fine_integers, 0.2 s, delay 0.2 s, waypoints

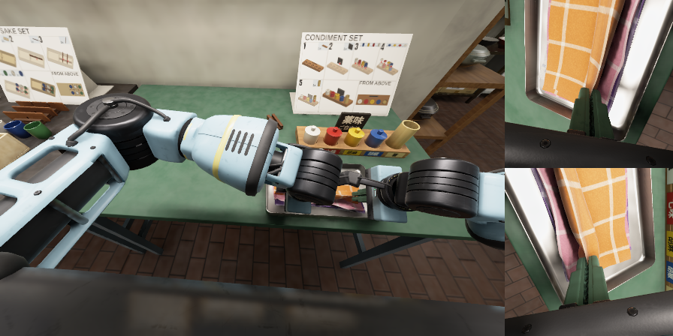R 439 -261 56, 42 -1 -91, 91 -3 42, 2. L 445 -80 54, 41 -1 -91, -91 3 -41, 2. Base. Head 4 52. Camera 204 5 457, 61 4 -79, 7 -100 0
43891,-26052,5605,20056,19498,4329,223,44452,-8042,5350,-19591,20152,-4286,211,0,0,0,693,9087

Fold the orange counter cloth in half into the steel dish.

42295,-26162,3805,19769,19179,4845,306,42856,-8153,3550,-19310,19844,-4791,298,-32,-34,0,608,9065
